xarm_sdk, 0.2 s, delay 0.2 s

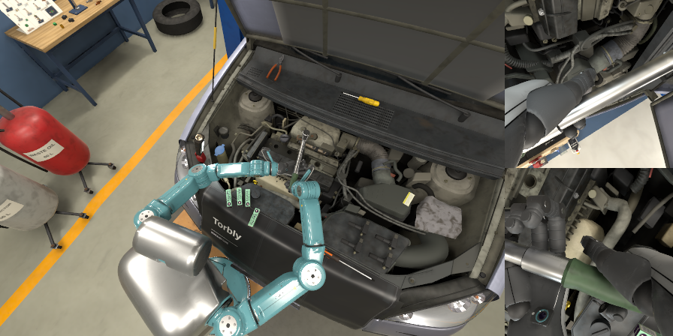R 628 -10 1038, 4 92 -38, 15 -39 -91, 0, tips 65 96 80, 22 48 85, 5 39 73. L 740 -52 1099, 62 -56 55, -31 48 82, 0, tips 64 -96 80, 22 -61 92, 5 -64 97. Base. Camera 247 -279 2006, 30 37 -88, 70 -71 -7
right.set_servo_cartesian([628.3, -10.3, 1037.8, -112.8, -8.7, 0.9])
right.set_gripper_position(0)
right.move_thumb(64.7, 95.7, 79.6)
right.move_index(21.7, 48.2, 85.5)
right.move_middle(5.1, 38.7, 72.5)
left.set_servo_cartesian([739.7, -51.6, 1099.4, 56.1, 7.2, 43.2])
left.set_gripper_position(0)
left.move_thumb(64.0, -95.9, 79.7)
left.move_index(22.2, -61.4, 92.3)
left.move_middle(5.0, -63.7, 97.3)
base.move(0.0, 0.0, 0.0)

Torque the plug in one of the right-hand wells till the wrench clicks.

right.set_servo_cartesian([628.0, -10.2, 1039.0, -112.6, -8.8, 0.6])
right.move_thumb(64.6, 95.2, 79.6)
right.move_index(21.7, 45.4, 78.6)
right.move_middle(4.7, 41.2, 64.7)
left.set_servo_cartesian([734.5, -57.1, 1091.5, 65.7, 3.6, 45.6])
left.move_thumb(64.3, -96.0, 80.2)
left.move_index(22.2, -61.3, 92.2)
left.move_middle(5.0, -63.8, 97.4)
